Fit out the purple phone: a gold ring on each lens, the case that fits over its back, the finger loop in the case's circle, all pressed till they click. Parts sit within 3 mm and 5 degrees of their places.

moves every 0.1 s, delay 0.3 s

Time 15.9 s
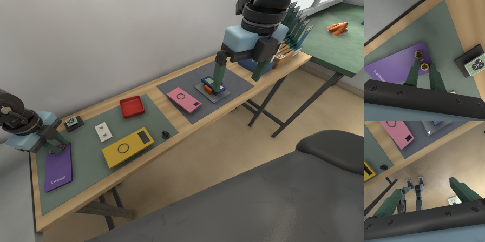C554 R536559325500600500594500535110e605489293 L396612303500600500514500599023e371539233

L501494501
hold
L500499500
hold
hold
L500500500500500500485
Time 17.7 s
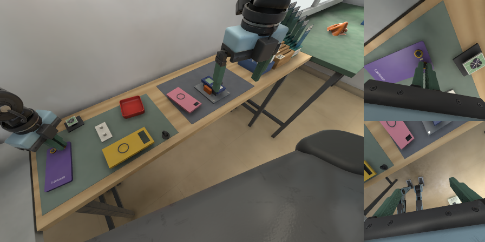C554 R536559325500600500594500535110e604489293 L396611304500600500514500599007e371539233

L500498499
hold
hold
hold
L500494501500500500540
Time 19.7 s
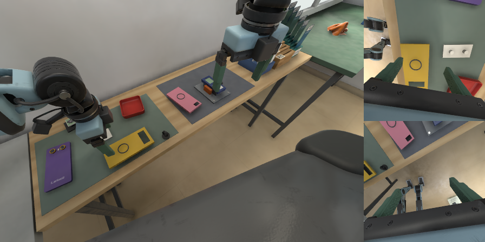C554 R536559325500600500594500535110e604489293 L445597303500600500457500590094e387529253

L503507500500495500500
hold
hold
L500506501500499500500
L500512502
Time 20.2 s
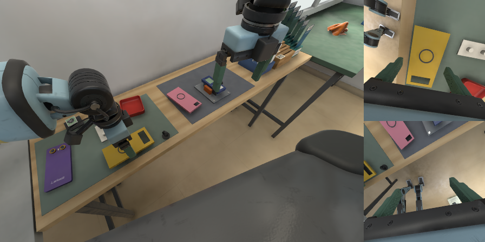C554 R536559325500600500594500535110e605489293 L454603303500600500442500581094e393531260

L501513501
L500511500
L500508500
L500506500
hold
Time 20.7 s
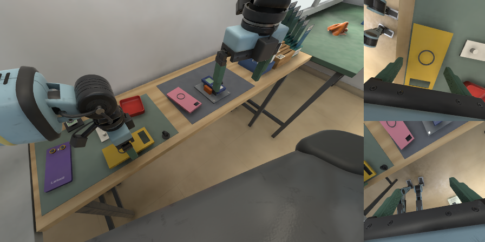C554 R536559325500600500594500535110e605489293 L454607303500600500441500581094e394534261

hold
hold
L500500501501500500460
L500500501500500500460
L499500500500500500460
L500500500500500500460
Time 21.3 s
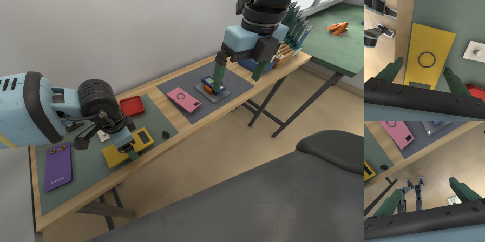C554 R536559325500600500594500535110e605489293 L454609303500600500441500581094e394535261

L500500500500500500490
L500500500500500500490
L500497500500500500490
L500491500
L498484499500496500500
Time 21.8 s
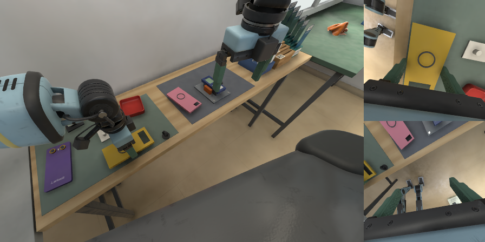C554 R536559325500600500594500535110e605489293 L454609304500600500441500581076e394535261

L493479499500490500500e495484494
L484478499500484500500e490484489
L472479498500477500500
L463484498500471500500
L459491497499468500500
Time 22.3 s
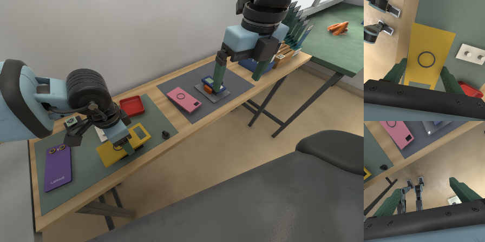C554 R536559324500600500594500535110e605488293 L452601303500600501433500574076e393531259

L458495498499467500500
L458499498500466501500
L457501498500466501500e483499476
L458503498500466500500e486499479
L461506498500467500500
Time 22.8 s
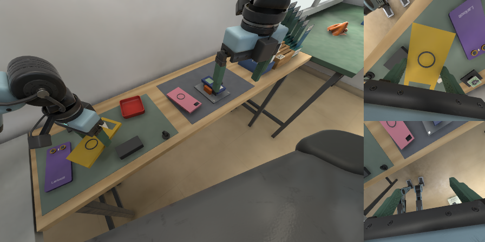C554 R536559325500600500594500535110e605489293 L431596302500600500403500526076e382528248

L467509498500470500500
L477512498500476501500
L487511500500482501500
L495508500500489500500
hold
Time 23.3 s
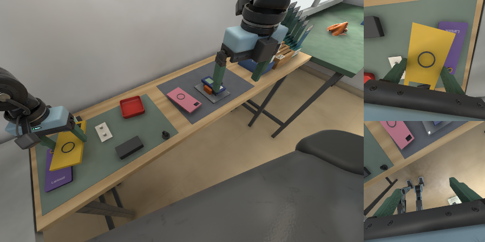C554 R536559325500600500594500535110e605489293 L411599301501600499406500465076e374529236

hold
hold
L494500492499500501500
L487502483498500503500
L482508476498500504500
L481514474498500504500
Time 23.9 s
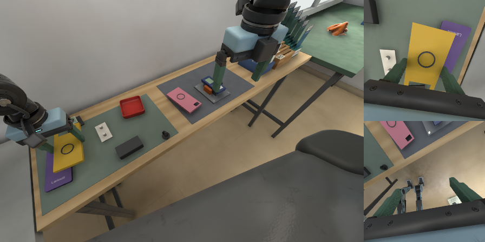C554 R536559325500600500594500535110e605489293 L409602301500600499412500453076e373531235

L486516482498500503500e495503489
L493516492498500503500
L498513498
L499511499
L497506499
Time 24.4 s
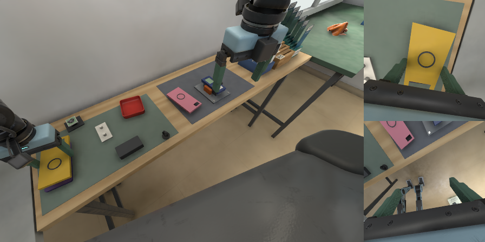C554 R536559325500600500594500535110e605489293 L401607290494600496412493453076e369532227

L496502498501500499500
L498502499503500496500
L500505500504500493500
L500508500503500494500
L500510500
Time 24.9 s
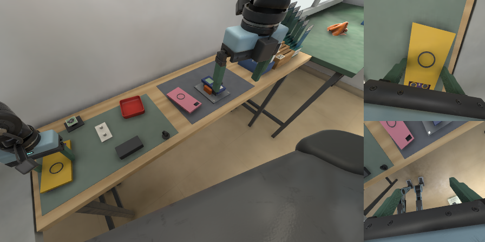C554 R536559325500600500594500535110e605489293 L399612289493600495412492453076e369534227

L500513500
L500515500
L499509500
L499503500
L500502500
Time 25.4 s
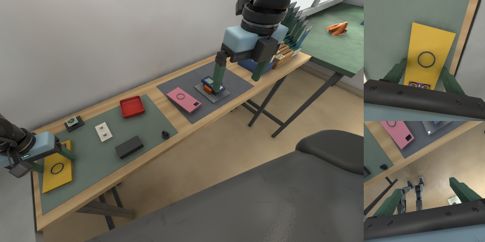C554 R535559325500600500594500535110e604489293 L399613289500600500412500453076e367536223

hold
hold
hold
L500500500500500500500
hold
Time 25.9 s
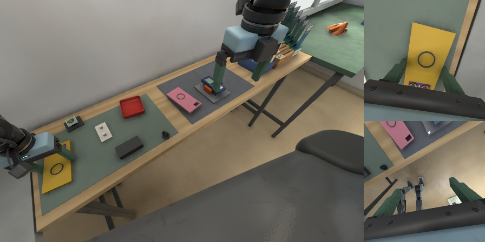C554 R536559325500600500594500535110e604489293 L399613289500600500412500453076e367536223

hold
hold
L500500500500500500514
hold
hold
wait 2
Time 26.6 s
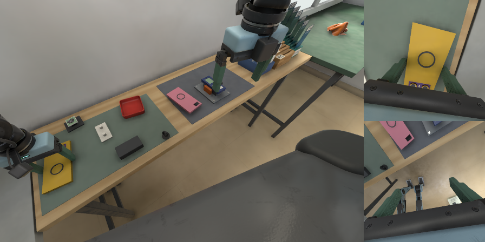C554 R536559325500600500594500535110e605489293 L399613289500600500412500453087e367536223

L500496500
L500491500
L502482501500498500500
L507474502499495500500
L520470506500493500500
L534472510500492500500
L543480513500492500500e514485529
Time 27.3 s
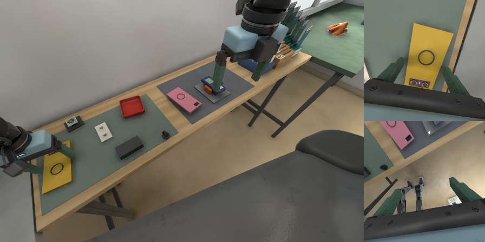C554 R536559325500600500594500535110e605489293 L399609289500600500412500452090e367535222

L548488515500492500500
L548494515500491500500
L549498515500491500500
L549500515500492500500
L550501516500492500500e529495536
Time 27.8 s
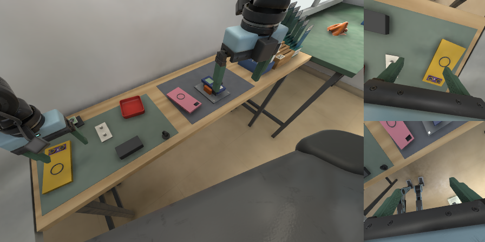C554 R536559325500600500594500535110e604489293 L418596295500600500420500440090e373528234

L550500516500492500500
L550500515500492500500
L550500515501491499500
L549501515501491499500
L549501515500492500500
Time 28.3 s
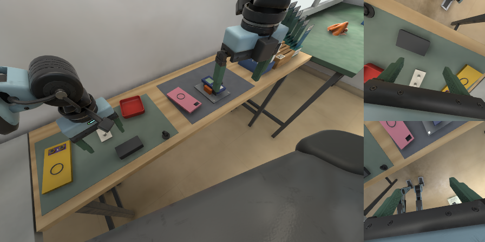C554 R536559325500600500594500535110e605489293 L445596303500600499431499428090e388526254

L549503515500492500500
L545505514501492500500e540501520
L539507512501492500500
L526508508501493500500
L514510504500494500500
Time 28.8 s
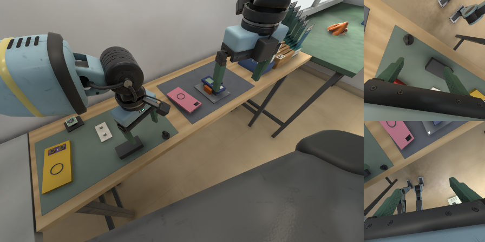C554 R536559325500600500594500535110e604489293 L472596312500600499444499417090e410527270

L505507502500496500500
hold
hold
L499506502500500499460
L499514504500499499460
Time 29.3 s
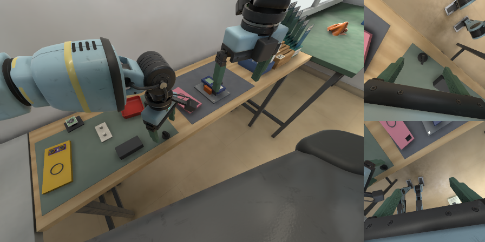C554 R536559325500600500594500535110e605489293 L485601316499600500454499411090e422529275

L499520503500499500460
L500520501501500500460
L500516500501500500474
L500511499
L500506500
